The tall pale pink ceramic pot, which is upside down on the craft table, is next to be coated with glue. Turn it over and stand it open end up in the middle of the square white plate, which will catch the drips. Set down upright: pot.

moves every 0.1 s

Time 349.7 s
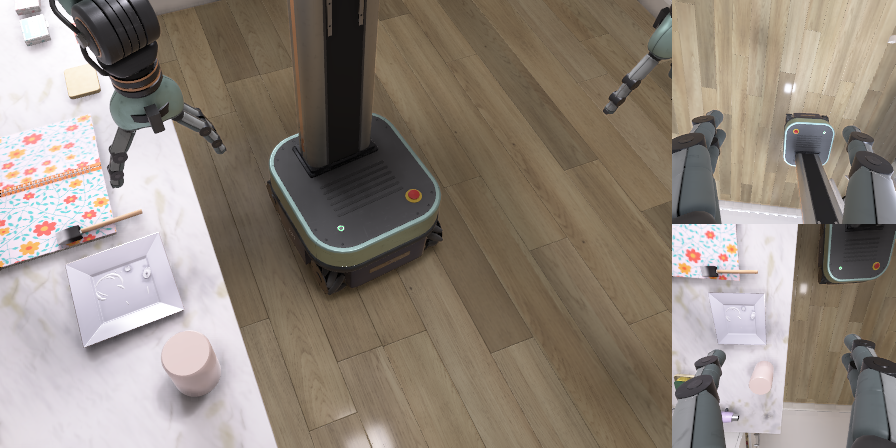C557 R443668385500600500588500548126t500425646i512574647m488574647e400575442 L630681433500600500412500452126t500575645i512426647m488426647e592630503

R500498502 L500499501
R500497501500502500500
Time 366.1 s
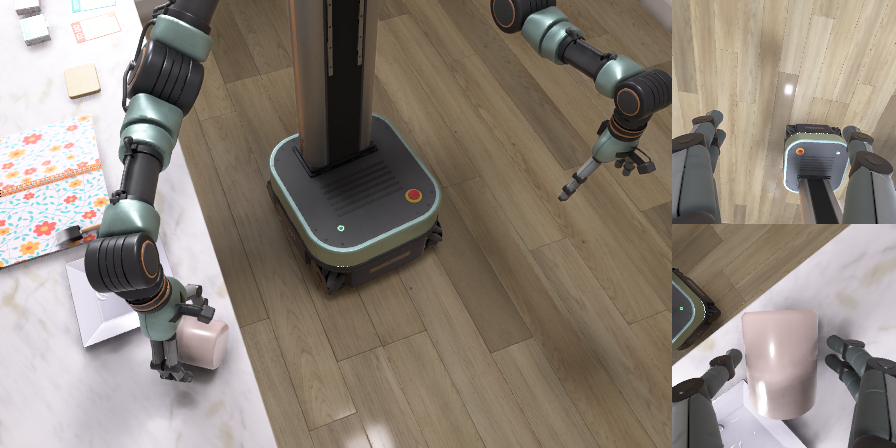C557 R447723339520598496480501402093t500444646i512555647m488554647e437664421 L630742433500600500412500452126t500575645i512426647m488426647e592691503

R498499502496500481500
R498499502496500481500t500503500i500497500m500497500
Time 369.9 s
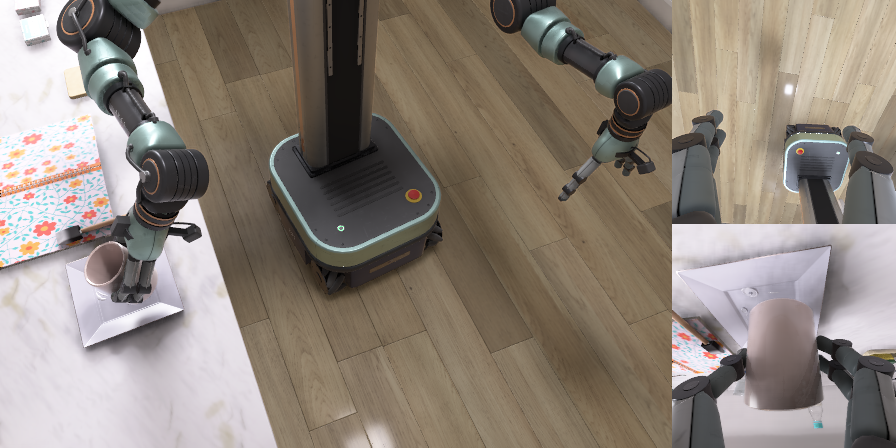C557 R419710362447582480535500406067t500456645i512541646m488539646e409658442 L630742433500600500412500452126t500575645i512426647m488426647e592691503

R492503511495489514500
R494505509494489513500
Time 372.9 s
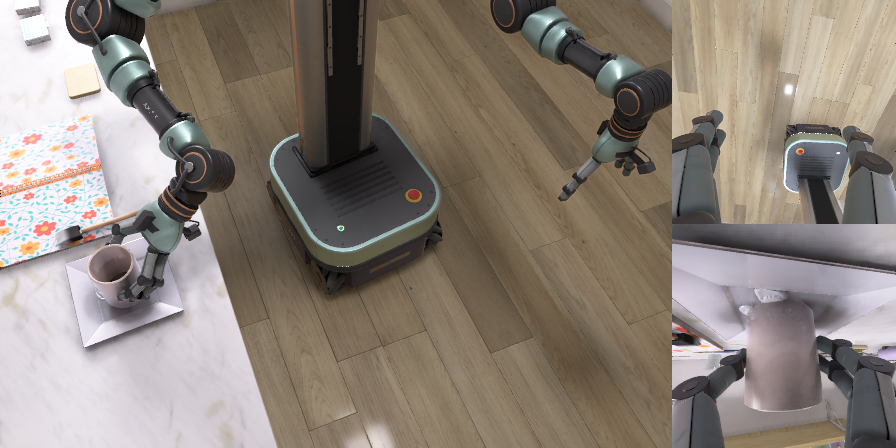C557 R414720366435559452559500419067t500455645i512541646m488539646e407665456 L630742433500600500412500452126t500575645i512426647m488426647e592691503

Rt500498500i500502500m500502500
Rt500497500i500503500m500503500
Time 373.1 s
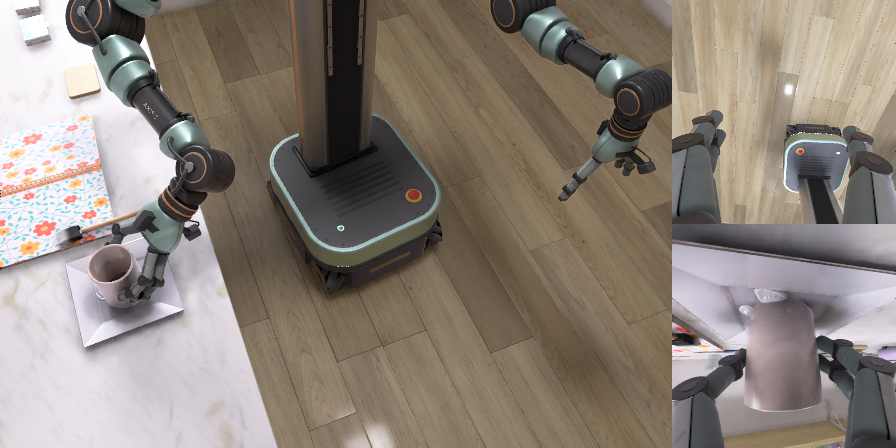C557 R414720366435559452559500419071t500454645i512542646m488540646e407665456 L630742433500600500412500452126t500575645i512426647m488426647e592691503

Rt500497500i500504500m500504500
Rt500494500i500507500m500508500
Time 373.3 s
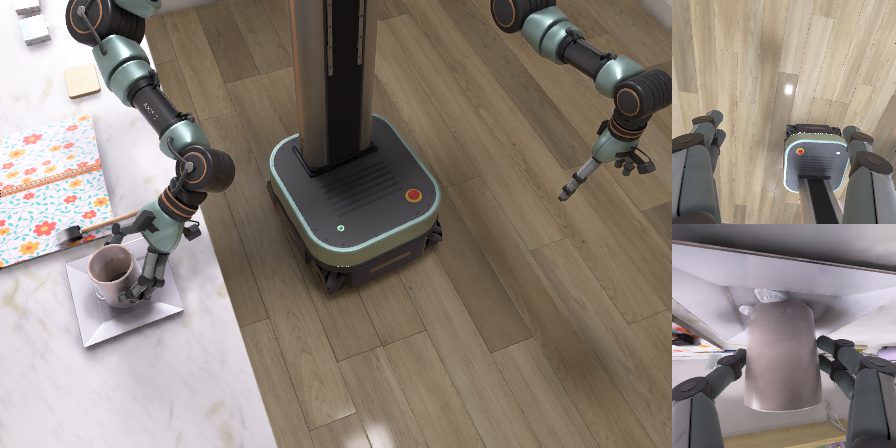C557 R414720366435559452559500419074t500452645i512543646m488542646e407665456 L630742433500600500412500452126t500575645i512426647m488426647e592691503

Rt500496500
Rt500499500i500504500
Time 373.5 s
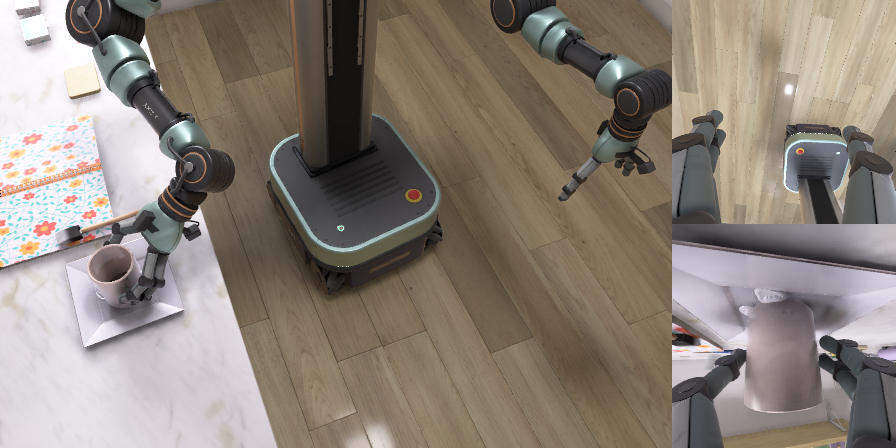C557 R414721366435559452559500419081t500449645i512548646m488547646e407665456 L630742433500600500412500452126t500575645i512426647m488426647e592691503

hold
Rt500501500
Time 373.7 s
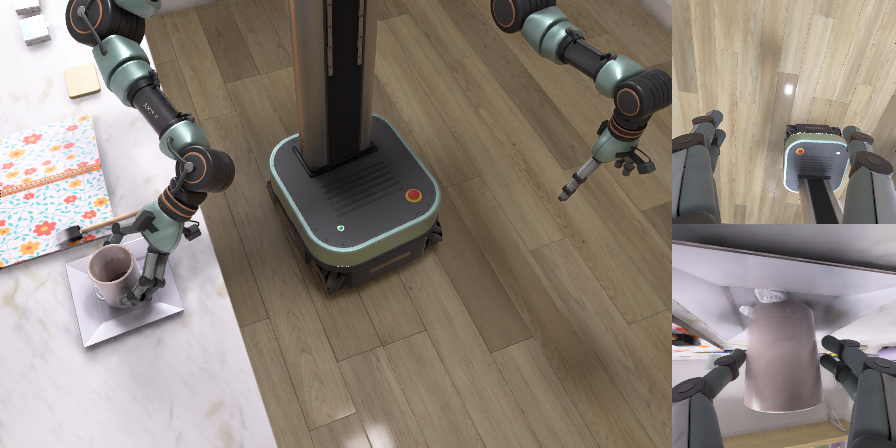C557 R414721366435559452559500419083t500449645i512549646m488548646e407665456 L630742433500600500412500452126t500575645i512426647m488426647e592691503

R503496503t500492500i500509500m500509500
R507492506t500487500i500516500m500516500
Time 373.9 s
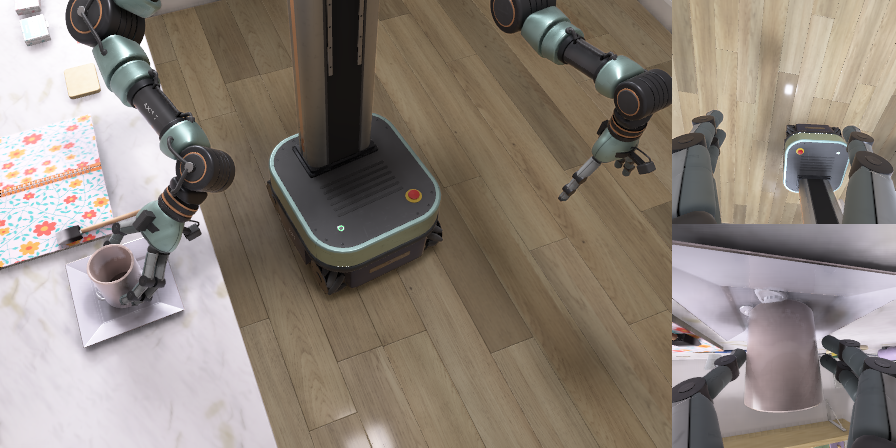C557 R414720366435559452559500419082t500449645i512549646m488549646e407665456 L630742433500600500412500452126t500575645i512426647m488426647e592691503

R515485512
R523478518t500490500
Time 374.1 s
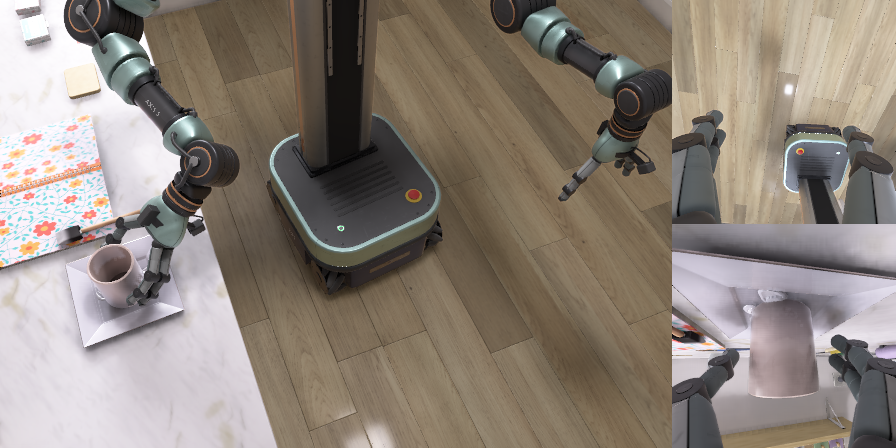C557 R417718368435559452559500420105t500439646i512562647m488561647e406665456 L630742433500600500412500452126t500575645i512426647m488426647e592691503

R529473523499500500500t500494500
R531471525
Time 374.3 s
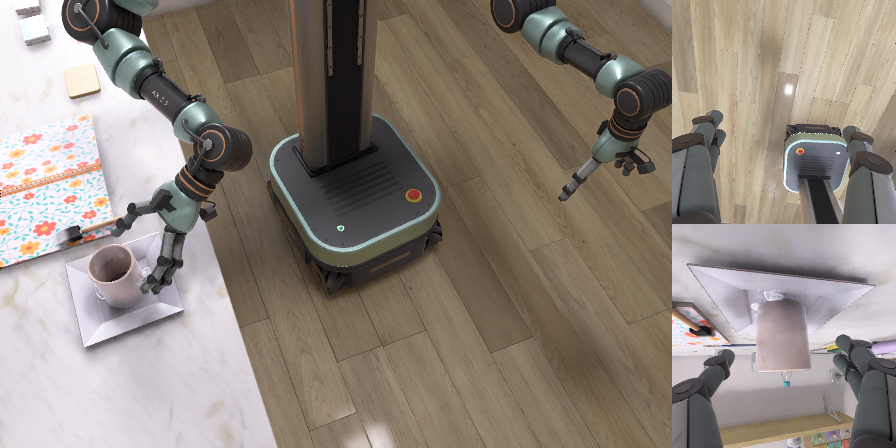C557 R423713373435559452560500420113t500435646i512564647m488564646e406664456 L630742433500600500412500452126t500575645i512426647m488426647e592691503

R528474522t500499500
R520480516t500501500
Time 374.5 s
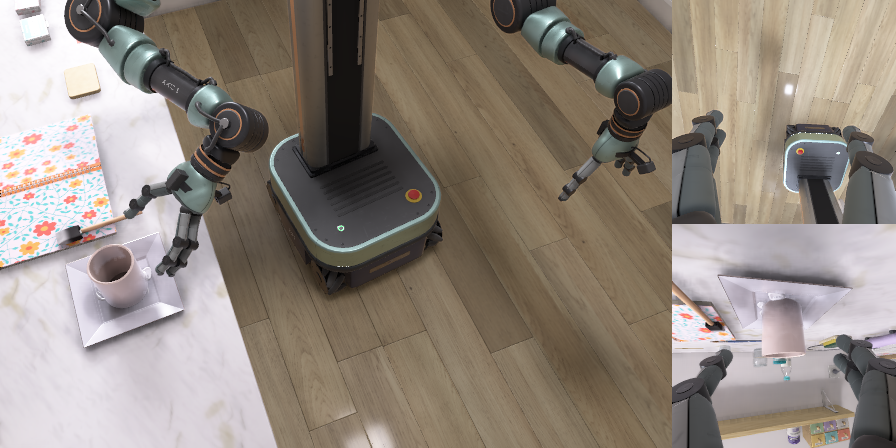C557 R429707377435559452560500420114t500433646i512565647m488564646e407666457 L630742433500600500412500452126t500575645i512426647m488426647e592691503

R512489510
hold
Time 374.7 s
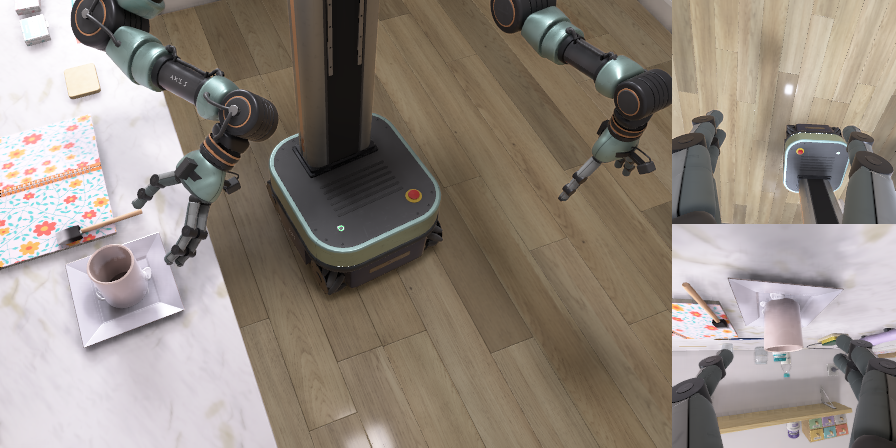C557 R432705380435559452559500420113t500434645i512565647m488564646e408668457 L630742433500600500412500452126t500575645i512426647m488426647e592691503

hold
R500498501
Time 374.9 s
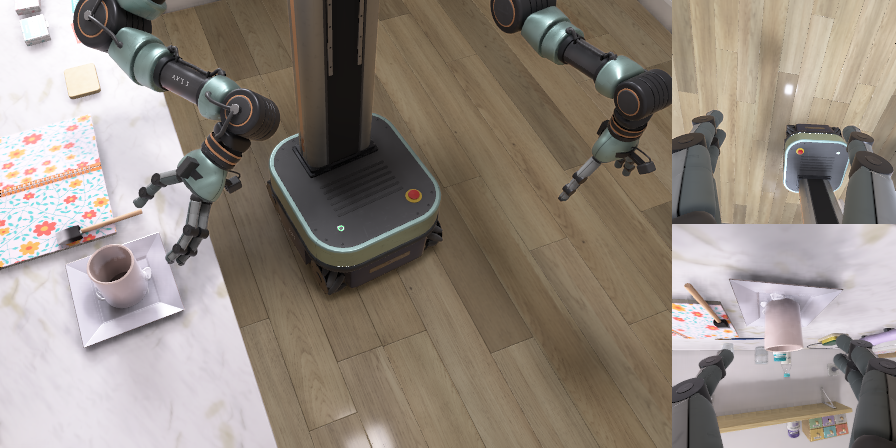C557 R432705380435559452559500420113t500434645i512565647m488564646e408668458 L630742433500600500412500452126t500575645i512426647m488426647e592691503

R500498501
hold
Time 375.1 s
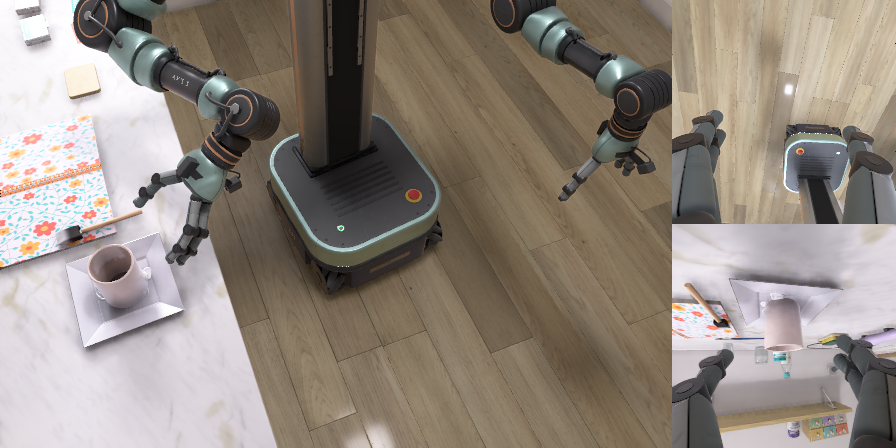C557 R433705380435559452559500420113t500434645i512565647m488564646e409668458 L630742433500600500412500452126t500575645i512426647m488426647e592691503

hold
hold
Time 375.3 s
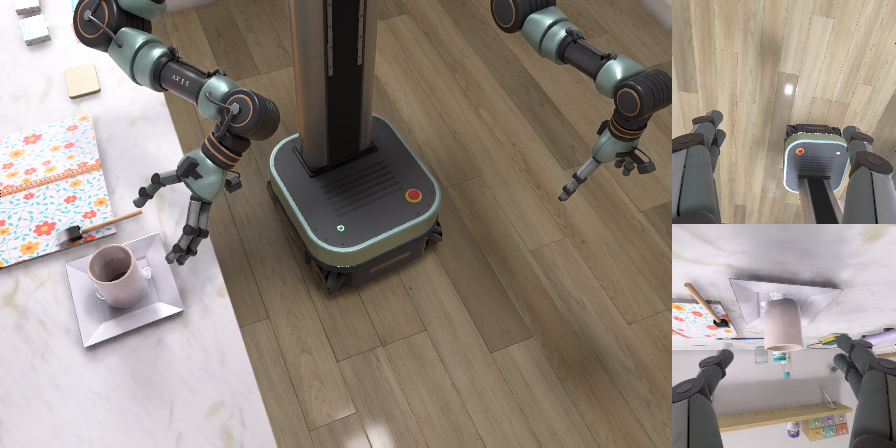C557 R432704380435559452559500420113t500434645i512565647m488564646e408668458 L630742433500600500412500452126t500575645i512426647m488426647e592691503

hold
hold
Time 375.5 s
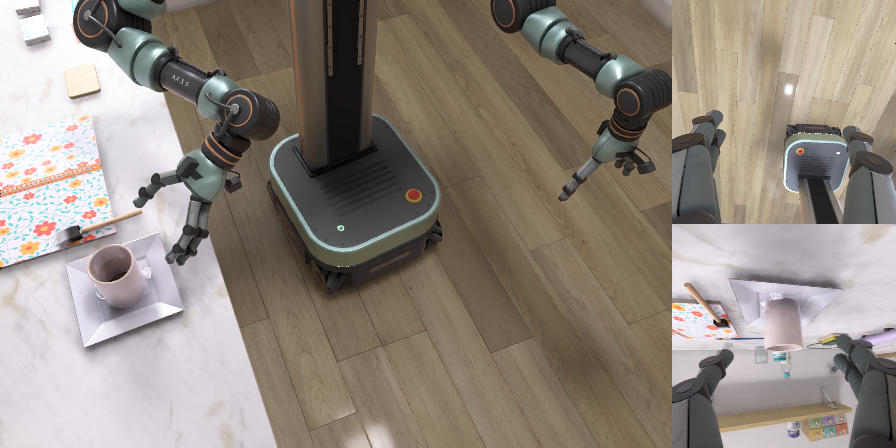C557 R432705380435559452559500420113t500434645i512565647m488564646e408668458 L630742433500600500412500452126t500575645i512426647m488426647e592691503

hold
hold
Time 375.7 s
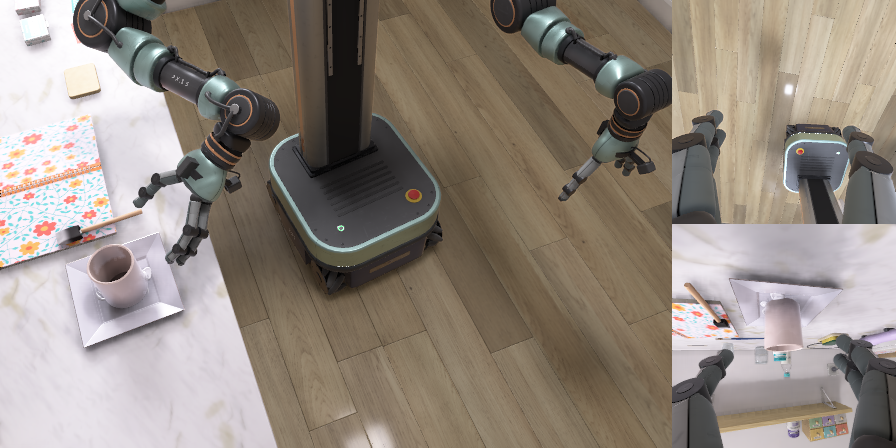C557 R432705380435559452559500420113t500434645i512565647m488564646e408668458 L630742433500600500412500452126t500575645i512426647m488426647e592691503

hold
hold
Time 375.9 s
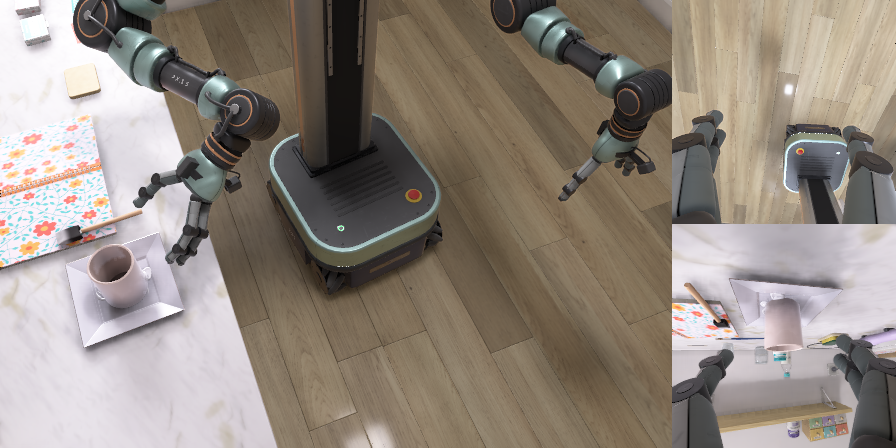C557 R432705380435559452559500420113t500434645i512565647m488564646e408668458 L630742433500600500412500452126t500575645i512426647m488426647e592691503

hold
hold
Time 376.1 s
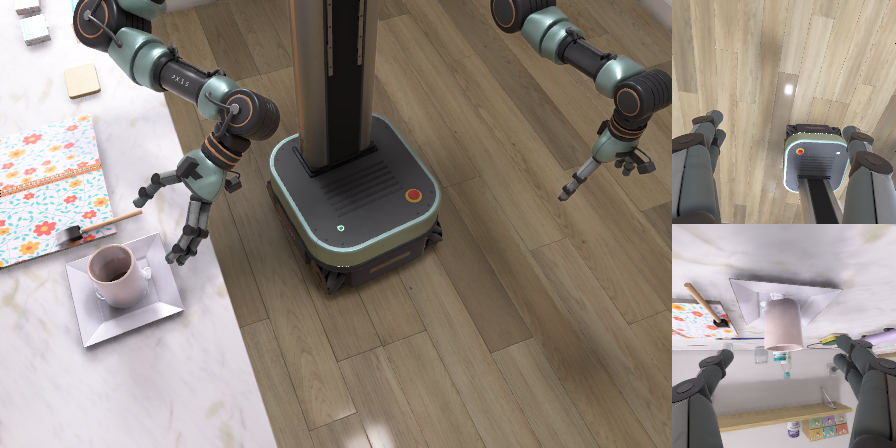C557 R432705380435559452559500420113t500434645i512565647m488564646e408668458 L630742433500600500412500452126t500575645i512426647m488426647e592691503

hold
hold
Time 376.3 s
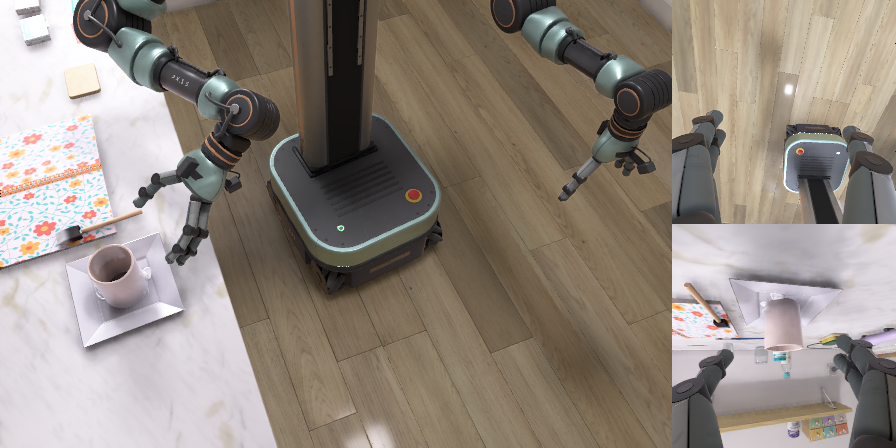C557 R432705380435559452559500420113t500434645i512565647m488564646e408668458 L630742433500600500412500452126t500575645i512426647m488426647e592691503

done
